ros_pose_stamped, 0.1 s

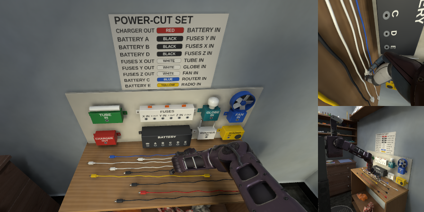R 543 -260 814, -6 -64 -77, 99 -10 0, 1, tips 12 29 104, 13 49 105, 5 37 61, -8 34 54, -18 33 49. Base. Head -8 38. Camera 137 -14 1518, 78 -11 -61, -14 -99 0
pose: {position: {x: 0.5433, y: -0.2599, z: 0.8135}, orientation: {x: 0.698, y: 0.629, z: -0.253, w: 0.231}}
gripper: {position: 0.0013}
thumb: {thumb_x: 0.0125, thumb_y: 0.0288, thumb_z: 0.1041}
index: {index_x: 0.0132, index_y: 0.0489, index_z: 0.1053}
middle: {middle_x: 0.0052, middle_y: 0.0365, middle_z: 0.0614}
ring: {ring_x: -0.0082, ring_y: 0.0340, ring_z: 0.0543}
little: {little_x: -0.0180, little_y: 0.0330, little_z: 0.0489}
base: {forward: 0.0000, left: 0.0000, turn_left: 0.000}
head: {pan: -0.136, tilt: 0.656}

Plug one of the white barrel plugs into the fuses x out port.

pose: {position: {x: 0.5435, y: -0.2598, z: 0.8404}, orientation: {x: 0.682, y: 0.642, z: -0.260, w: 0.234}}
gripper: {position: 0.0000}
thumb: {thumb_x: 0.0133, thumb_y: 0.0405, thumb_z: 0.0998}
index: {index_x: 0.0150, index_y: 0.0381, index_z: 0.1009}
middle: {middle_x: 0.0052, middle_y: 0.0365, middle_z: 0.0585}
ring: {ring_x: -0.0082, ring_y: 0.0340, ring_z: 0.0519}
little: {little_x: -0.0174, little_y: 0.0330, little_z: 0.0477}
base: {forward: -0.0001, left: 0.0001, turn_left: 0.000}
